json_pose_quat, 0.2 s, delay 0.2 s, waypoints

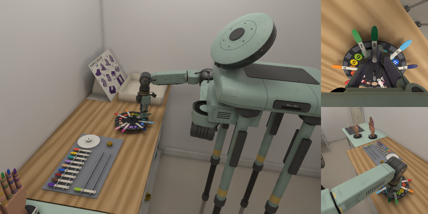R 572 -335 51, 3 3 -100, -62 78 0, 12. Base. Camera 358 928 853, 7 -86 -50, -99 -12 7
{"arm": {"position": [0.572, -0.335, 0.051], "rotation": [0.020, -0.329, 0.944, 0.007], "gripper": 0.012}, "base": [0.000, 0.000, 0.000]}

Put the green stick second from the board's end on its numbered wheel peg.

{"arm": {"position": [0.572, -0.335, 0.055], "gripper": 0.017}}
